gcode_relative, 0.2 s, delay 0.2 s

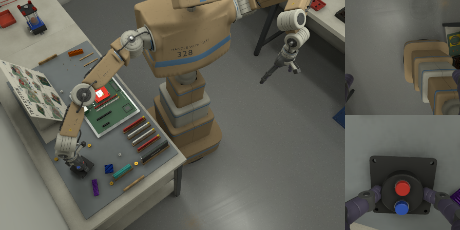R 264 -703 46, 0 0 -100, 85 52 0, 47, tips 0 -32 145, 0 31 146. L 369 254 360, 0 0 -100, 0 -100 0, 126, tips 0 75 146, 0 -74 147. Base. Camera 846 -474 1388, -42 20 -88, 43 91 0

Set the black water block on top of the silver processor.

T1 G91 G1 X12.9 Y28.7 Z25.1 A0.0 B-0.1 C9.2 S31.7
T2 G91 G1 X-0.4 Y0.1 Z0.1
